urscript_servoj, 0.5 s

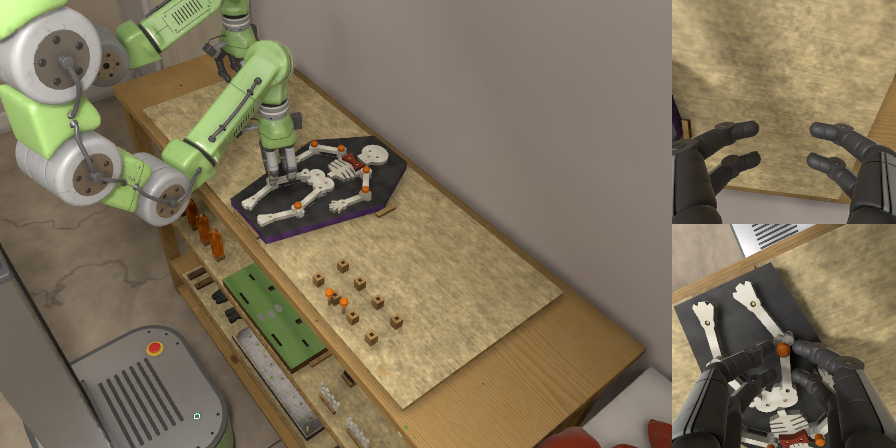R joints -16 -3 30 87 116 151 62, 461 -95 66, 0 -3 -100, 33 94 -2, 19, tips 19 -18 146, 18 17 146, -18 16 147, -18 -17 147. L joints -3 4 43 64 122 145 43, 540 177 102, 1 0 -100, -14 99 0, 50, tips 18 33 132, 18 -33 132, -18 -33 132, -18 33 132. Torso joints 793. Base. Camera -20 -911 893, 42 55 -72, 80 -60 2
servoj([-0.2810, -0.0563, 0.5272, 1.5172, 2.0164, 2.6362, 1.0863]) # right
rq_move(217) # right
set_thumb([0.019, -0.018, 0.146]) # right
set_index([0.018, 0.017, 0.146]) # right
set_middle([-0.018, 0.016, 0.147]) # right
set_ring([-0.018, -0.017, 0.147]) # right
servoj([-0.0444, 0.0713, 0.7577, 1.1231, 2.1349, 2.5316, 0.7446]) # left
rq_move(155) # left
set_thumb([0.018, 0.033, 0.132]) # left
set_index([0.018, -0.033, 0.132]) # left
set_middle([-0.018, -0.033, 0.132]) # left
set_ring([-0.018, 0.033, 0.132]) # left
set_torso([0.793])
set_base([0.000, 0.000, 0.0000])

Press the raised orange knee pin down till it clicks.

servoj([-0.2806, -0.0882, 0.6330, 1.4809, 1.9258, 2.7401, 0.9944]) # right
rq_move(231) # right
set_thumb([0.019, -0.013, 0.146]) # right
set_index([0.018, 0.013, 0.146]) # right
set_middle([-0.018, 0.012, 0.147]) # right
set_ring([-0.018, -0.012, 0.147]) # right
rq_move(154) # left
set_thumb([0.018, 0.032, 0.132]) # left
set_middle([-0.018, -0.033, 0.131]) # left
set_base([0.000, 0.000, 0.0002])
